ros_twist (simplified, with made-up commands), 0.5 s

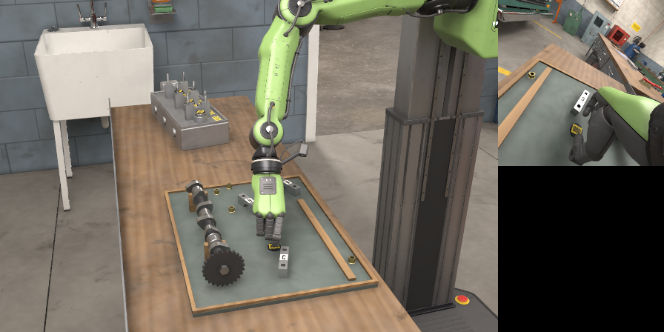R 313 -635 891, -1 2 -100, 96 -29 -2, 23, tips 17 21 107, 17 74 107, 6 44 74, -10 41 66. Base. Camera 1314 -964 1562, -87 24 -43, 27 96 -1

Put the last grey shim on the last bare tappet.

twist: {linear: {x: 0.000, y: -0.001, z: -0.025}, angular: {x: 0.00, y: 0.00, z: 0.00}}
gripper: {position: 0.023}
thumb: {thumb_x: 0.000, thumb_y: 0.000, thumb_z: 0.000}
index: {index_x: 0.000, index_y: 0.000, index_z: 0.000}
middle: {middle_x: 0.000, middle_y: 0.000, middle_z: 0.000}
ring: {ring_x: 0.000, ring_y: 0.000, ring_z: 0.000}
cmd_vel: {linear: {x: 0.000, y: 0.000}, angular: {z: 0.000}}
